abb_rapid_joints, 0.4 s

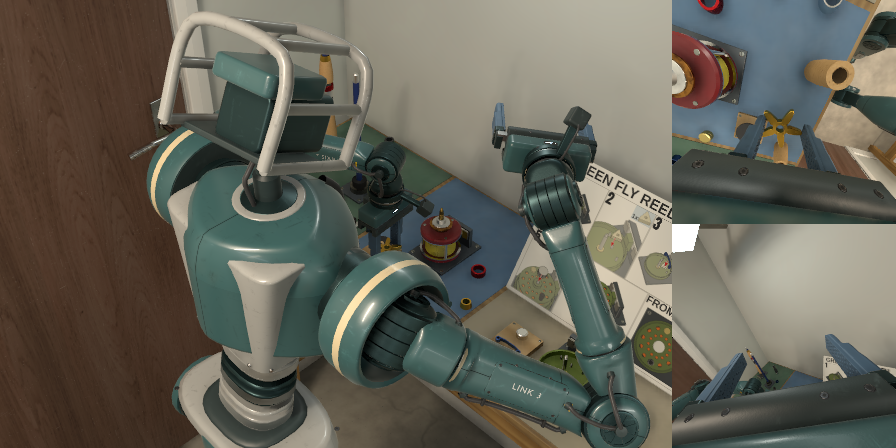R joints 51 48 -3 137 -106 67 31, 410 -155 555, 72 69 -7, 68 -72 -14, 110. L joints 58 44 -76 108 -114 89 -22, 407 179 87, -1 1 -100, -99 -11 1, 49. Torso joints 461. Base. Camera -523 -843 1336, 47 60 -65, 76 -65 -4
T_ROB_R: MoveAbsJ [50.7,48.4,-2.8,137.4,-105.6,67.2,31.3], vmax, fine, tool0;
T_ROB_R: g_MoveTo 110.0;
T_ROB_L: MoveAbsJ [57.6,44.5,-76.1,108.4,-113.9,88.8,-22.5], vmax, fine, tool0;
T_ROB_L: g_MoveTo 49.2;
Set_torso [461.5];
Set_base [0.0,0.0,0.0];

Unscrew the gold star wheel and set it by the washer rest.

T_ROB_R: MoveAbsJ [50.7,48.4,-2.8,137.4,-105.6,67.2,31.4], vmax, fine, tool0;
T_ROB_L: MoveAbsJ [51.9,43.8,-80.1,104.3,-119.9,81.0,-28.7], vmax, fine, tool0;
T_ROB_L: g_MoveTo 39.7;
